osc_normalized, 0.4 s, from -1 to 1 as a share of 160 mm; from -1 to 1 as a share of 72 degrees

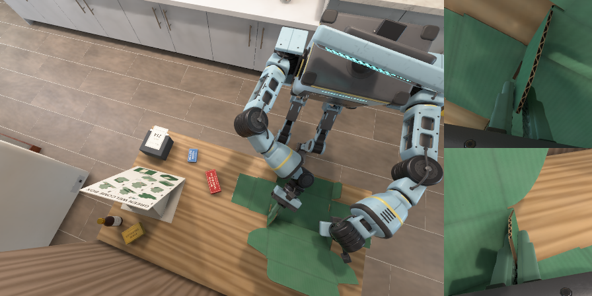R 669 -115 860, 86 -30 -42, -24 -95 19, 2. L 629 111 854, -18 10 -98, 20 -97 -14, 12. Base. Camera 742 -244 1771, -31 -18 -94, -33 94 -7

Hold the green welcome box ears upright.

[0.000, 0.000, 0.000, 0.000, 0.000, 0.000, 1.00, 0.000, 0.000, 0.000, 0.000, 0.000, 0.000, 1.00, 0.000, 0.000, 0.000]
